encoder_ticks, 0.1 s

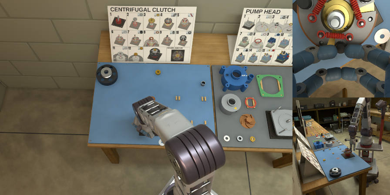R joints 23 8 137 0 35 154, 620 -135 71, 0 0 -100, -100 -6 0, 8, tips 18 -12 130, 18 12 130, -18 5 131, -18 -6 131. Torso joints 346. Base. Camera 400 123 1199, 26 -31 -92, -77 -64 0
2310,2139,3612,2047,2442,3797,8,18,-12,130,18,12,130,-18,5,131,-18,-6,131,346,0,0,2048

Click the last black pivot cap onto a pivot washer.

2310,2141,3613,2048,2440,3796,0,18,-6,128,18,3,125,-18,-5,125,-18,4,125,346,0,0,2048
